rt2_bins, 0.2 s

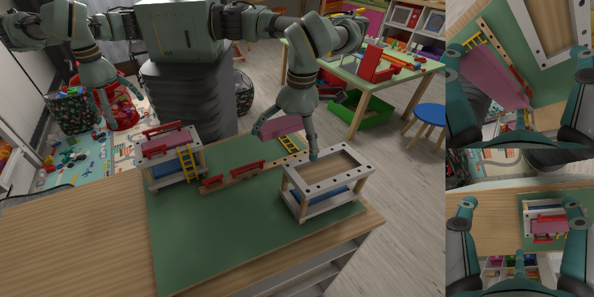R 448 -63 268, 0 0 -100, 0 100 0, 142, tips 0 -82 147, 71 41 147, -71 41 147. L 431 441 213, -2 -2 -100, 83 56 -3, 142, tips 0 90 140, 83 -46 138, -83 -46 138. Base. Camera 900 417 611, -68 -25 -69, -25 96 -10

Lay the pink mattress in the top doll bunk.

0 128 128 128 128 128 128 0 128 128 128 128 128 128 128 128 128 150 161 138 127 130 128 0 128 128 128 128 128 128 128 128 128 128 128 128
